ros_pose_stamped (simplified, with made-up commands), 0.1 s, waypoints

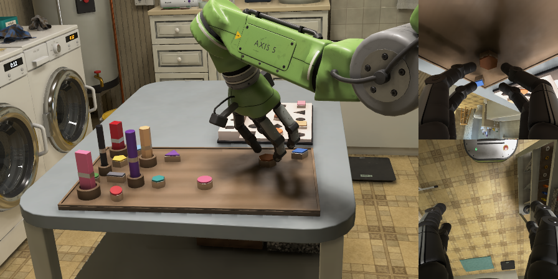R 388 -28 127, 0 0 -100, 0 100 0, 126, tips 18 -74 147, 18 74 147, -18 74 147, -18 -74 147. L 325 435 44, 35 -24 -91, 56 83 0, 37, tips 19 27 147, 18 -26 146, -18 -27 147, -18 26 147. Base. Camera -523 235 401, 87 33 -37, 34 -94 -5
right_pose: {position: {x: 0.3877, y: -0.0283, z: 0.1271}, orientation: {x: 0.000, y: -1.000, z: 0.000, w: 0.001}}
right_gripper: {position: 0.1261}
right_thumb: {thumb_x: 0.0184, thumb_y: -0.0738, thumb_z: 0.1467}
right_index: {index_x: 0.0184, index_y: 0.0736, index_z: 0.1467}
right_middle: {middle_x: -0.0184, middle_y: 0.0736, middle_z: 0.1467}
right_ring: {ring_x: -0.0184, ring_y: -0.0736, ring_z: 0.1467}
left_pose: {position: {x: 0.3247, y: 0.4345, z: 0.0435}, orientation: {x: 0.286, y: 0.933, z: -0.066, w: 0.207}}
left_gripper: {position: 0.0369}
left_thumb: {thumb_x: 0.0186, thumb_y: 0.0267, thumb_z: 0.1467}
left_index: {index_x: 0.0184, index_y: -0.0263, index_z: 0.1465}
left_middle: {middle_x: -0.0184, middle_y: -0.0265, middle_z: 0.1466}
left_ring: {ring_x: -0.0184, ring_y: 0.0264, ring_z: 0.1467}
base: {forward: 0.0000, left: 0.0000, turn_left: 0.000}

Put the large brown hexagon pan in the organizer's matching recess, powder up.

right_pose: {position: {x: 0.3883, y: -0.0279, z: 0.1269}, orientation: {x: 0.000, y: -1.000, z: 0.000, w: 0.001}}
left_pose: {position: {x: 0.3242, y: 0.4345, z: 0.0342}, orientation: {x: 0.280, y: 0.936, z: -0.061, w: 0.207}}
left_gripper: {position: 0.0371}
left_thumb: {thumb_x: 0.0186, thumb_y: 0.0271, thumb_z: 0.1466}
left_index: {index_x: 0.0184, index_y: -0.0268, index_z: 0.1467}
left_middle: {middle_x: -0.0184, middle_y: -0.0268, middle_z: 0.1468}
left_ring: {ring_x: -0.0184, ring_y: 0.0266, ring_z: 0.1469}
base: {forward: -0.0001, left: 0.0006, turn_left: -0.001}
